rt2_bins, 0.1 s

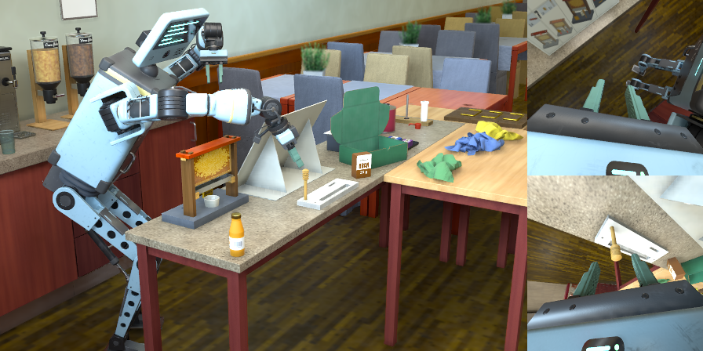R 711 -346 159, 44 12 -89, -26 97 0, 57. L 364 189 340, 6 -41 -91, -99 -17 1, 38. Base. Camera 755 -2476 791, -7 95 -31, 100 7 -1

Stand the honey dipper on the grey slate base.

0 129 128 126 128 128 128 124 128 128 128 128 128 128 167 128 128 128
